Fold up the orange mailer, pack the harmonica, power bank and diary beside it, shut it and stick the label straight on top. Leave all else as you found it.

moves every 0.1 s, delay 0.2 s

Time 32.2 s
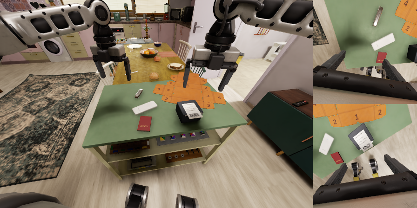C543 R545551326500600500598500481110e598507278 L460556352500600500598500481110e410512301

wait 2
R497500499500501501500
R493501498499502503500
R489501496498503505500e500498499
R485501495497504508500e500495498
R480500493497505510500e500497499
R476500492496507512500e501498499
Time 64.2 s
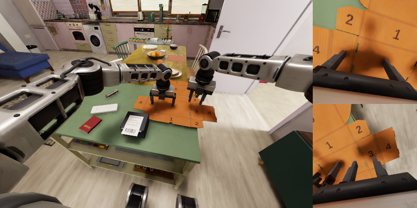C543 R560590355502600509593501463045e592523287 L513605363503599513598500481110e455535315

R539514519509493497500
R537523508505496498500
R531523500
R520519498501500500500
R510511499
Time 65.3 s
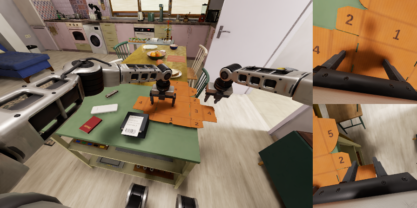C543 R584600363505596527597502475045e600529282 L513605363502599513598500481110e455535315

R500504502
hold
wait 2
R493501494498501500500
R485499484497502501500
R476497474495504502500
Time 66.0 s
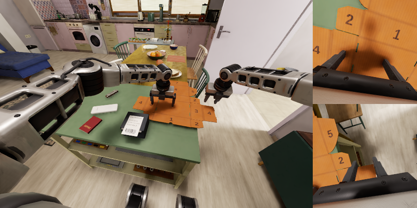C543 R584601363505596527597502475045e600529282 L513605363502599513598500481110e455535315

R470497466494505502500e507486495
R466496462493505502500e505486496
R465496461493506502500e503489497
R464497461493506503500e501490498
R464498461493506503500
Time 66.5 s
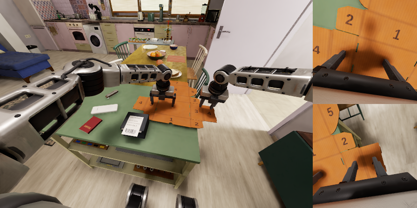C543 R569598347504598518595502467045e604523279 L513605363502599513598500481110e455535315

R464501462493506502500
R463504463493507502500
R463506463493507502500
R464508464494507502500e490500507
R469511470495506502500e488501508
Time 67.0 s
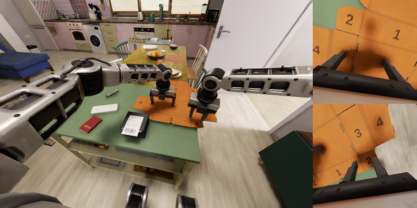C543 R549597326502600506590501456045e601521280 L513605363502599513598500481110e455535315

R476514478496505501500
R487516489
R495517498
R500515502
R500511502
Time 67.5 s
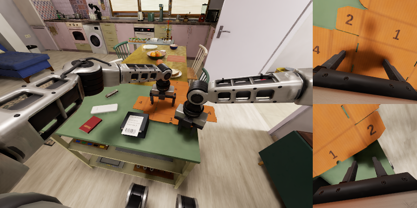C543 R537603314500600500586500449045e597523284 L513605363502599513598500481110e455535315

R500506502
R501507502
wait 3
R501505504
R502504506
R503503510
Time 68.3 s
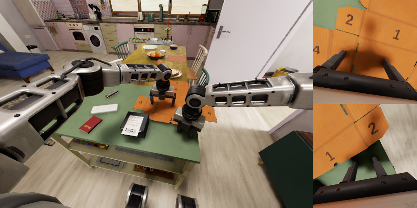C543 R537606314500600500586500449044e596524284 L513605363503599513598500481110e455535316

R504503516
R505502517
R505501516
R503497513
R504491514
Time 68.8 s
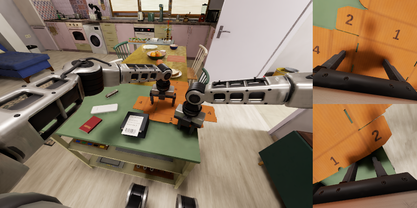C543 R538606318500600498586500450044e596525285 L513605363503599513598500482110e455535316

R503484516
R503481519
R504480523
R505480528e494488502
R507487535
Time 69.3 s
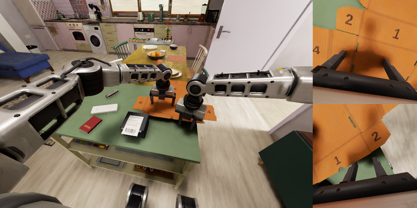C543 R539599322500600498587499450044e596523285 L513605363503599513599500483110e455535316

R507496538
R508507536
R507513532
R506517524
R505519516
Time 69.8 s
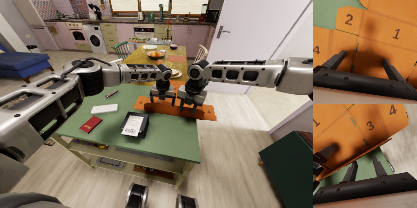C543 R542595339499600500586500449045e589524288 L513605363502599513598500483110e455535315

R503518511
R503518508
R503522507
R503526506
R503527506
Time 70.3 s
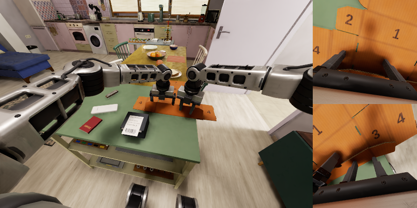C543 R543599343499600500586501450044e587527289 L513605363503599514599500483110e455535316

R503528505
R503527504
hold
hold
hold
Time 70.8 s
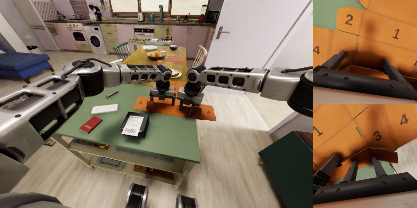C543 R543601345498600502587503450044e587529290 L513605364503599514599500483110e455536316

hold
hold
hold
hold
R502514500
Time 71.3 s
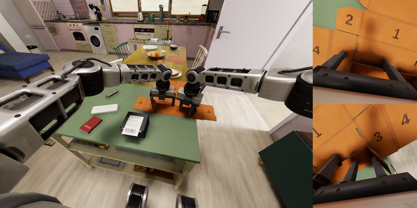C543 R543602345499600501586502449043e586529290 L513605363503599514598500483110e455535316

R502507498e499498501
R503497497e500492500
R505487498497499499500
R512481506498496499500
R520480516500494499500
R527484523502492498500
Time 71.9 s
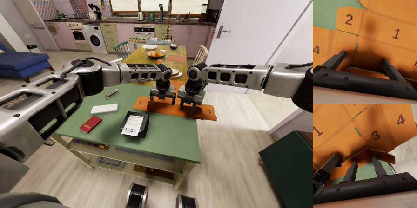C543 R544598343499600500587501450045e587526289 L513605363502599513598500483110e455535315

R531489528505490497500
R535495532509490497500
R537500534512490497500
R538503534513490496500e509501495
R538506531513490496500
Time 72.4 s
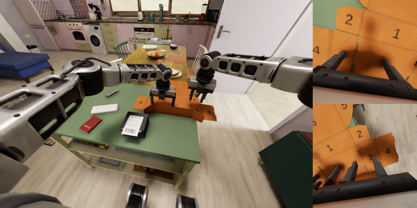C543 R562591359502599512594502467045e590525287 L513605363502599513598500482110e454535315

R538514520509493497500
R536523508505496499500
R530524501
R521519498
R511511499
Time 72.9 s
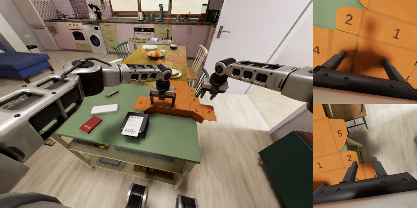C543 R581598367504596527598502478045e596530284 L513605363502599513598500482110e454535315

hold
hold
hold
R499505501
R499510502500500500500
R500515502501499499500
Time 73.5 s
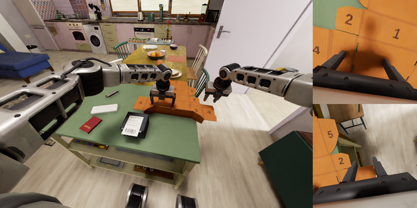C543 R584601366504596527598502478045e598532283 L513605363502599513598500482110e455535315

R499517503
R497516502501500500500
R494511503501500500500
R491507503e494499503
R488504504
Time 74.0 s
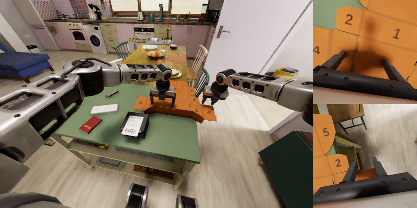C543 R583607367505596529598501479045e596535284 L513605363502599513598500482110e455535315

R489502504
R491502503
R492500503500499502500
R492497504501499504500
R491493505502500509500
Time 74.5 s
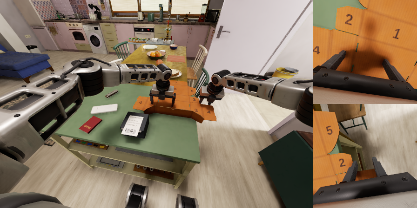C543 R579608368505596529598501479044e594535286 L513605363502599513598500482110e454535315

R491489507503500514500
R490488507503499517500
R489487507504500518500
R485488507504500517500
R481489507503500513500
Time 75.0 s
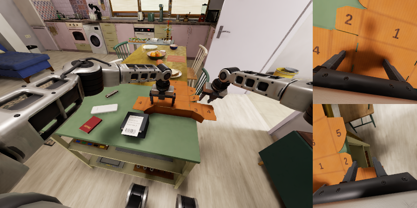C543 R577602369487594532596520480044e597535283 L513605363502599513599500483110e454535315

R476492507501500505500
R473494507499500497500
R471497509499501489500e475486515
R474502510499501485500e468486517
R477509509499501483500
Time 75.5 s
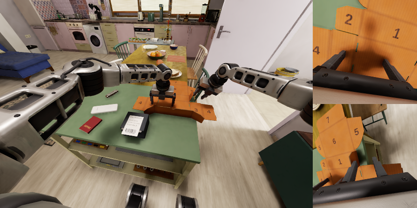C543 R564597373480592535594528480045e594534286 L513605363502599513599500483110e455535315

R482513506499501484500
R488513504499500487500
R494508503499500491500
R502496500498500495500
R509483499498500499500
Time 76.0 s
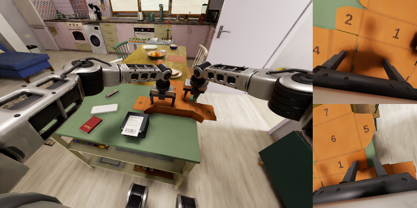C543 R556600375503594534598504479045e580532291 L513605363502599513599500483110e455535315

R510476498497500500500
R507477498496500500500
R503491500
R502506501498500500500
R501514501
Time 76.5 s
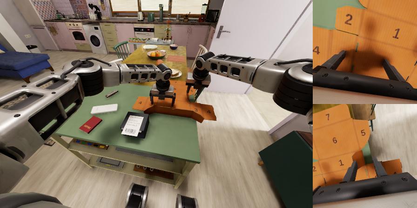C543 R559590374506595530598500479045e580528291 L513605363502599513599500483110e455535315

R502517501499500499500
R504517500
hold
hold
R507515499498501497460
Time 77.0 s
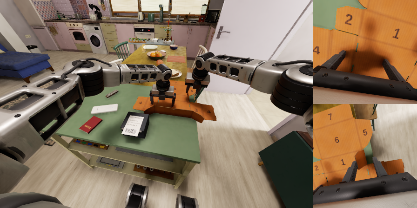C543 R558591375504595530598502480046e580529292 L513605363502599513599500483110e455535316

R507515499498501497460
R509518499497501497472
R505520500497500498500
hold
hold
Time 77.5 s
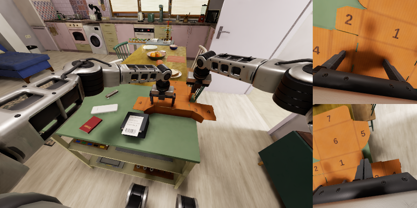C543 R559590375505595530598501479000e580528292 L513605363502599514599500483110e455535316

hold
hold
R499516501499500500540
R499513501499500500540
R499507501499500500535
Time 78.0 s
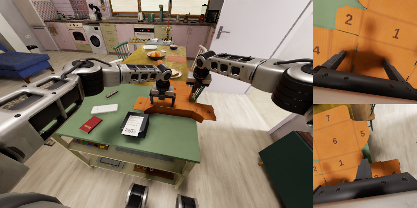C543 R559590375506595529598500479000e580528292 L513605363502599514599500483110e455535316

R501498501499500499500
R500492501e498492501
R499492501e498490501
R499497501e499496501
Re500500500
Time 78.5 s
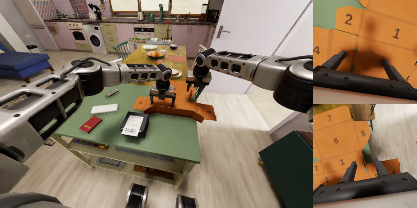C543 R559588374507596529598500479051e579526291 L513605363502599513599500483110e455535315

hold
hold
hold
R501505503499499500500
R501510504
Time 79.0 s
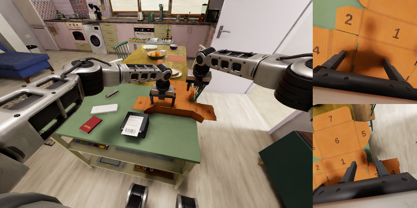C543 R558587374507596529598500479051e579525291 L513605363502599513599500483110e455535315

R500515503500499500500
R500517502500499500500
R501515502
R500512501
R500507501
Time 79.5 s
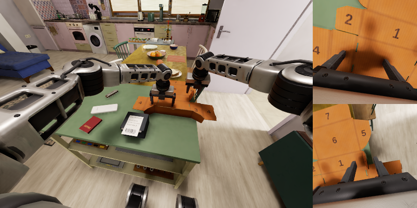C543 R559593375506596528598499480051e578529292 L513605363502599513599500483110e455535315

hold
hold
hold
R499502501500500500460
R500502501500500500460
R501502502500500500460
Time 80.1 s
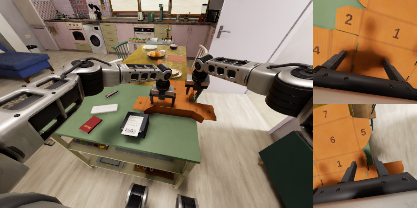C543 R559594375506596529598500481046e578530292 L513605363502599513599500483110e455535315

R500502502500500500486
hold
hold
hold
hold
R502501497
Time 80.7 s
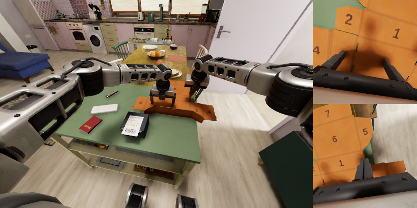C543 R558594375505596529598501481002e578530292 L513605363502599513598500482110e455535315

R499501492
R496500485
R493501478
R491504473e518488494
R488507470
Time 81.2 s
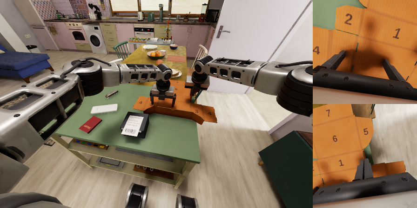C543 R558594370508594532598499478002e584527290 L514605361503599511597500478110e454535315

R487513468
R486520468
R485528468
R485536469
R486542472
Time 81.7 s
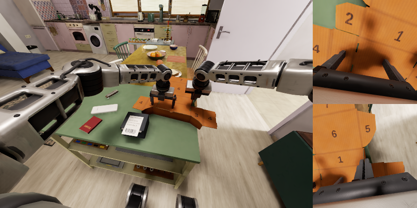C543 R557594363510592537597499476004e591523287 L513605361502600510597500475110e454536316

R487548473
R501505503499500500500 L501504503499500500500
R501504505
R501504506
hold
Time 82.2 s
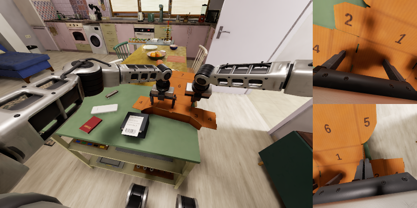C543 R556593360511591540597499474002e594521285 L513605360503600508596500473110e454535315

L499505501
hold
R500504499500498499505 L499506501
L499508501
L500512502
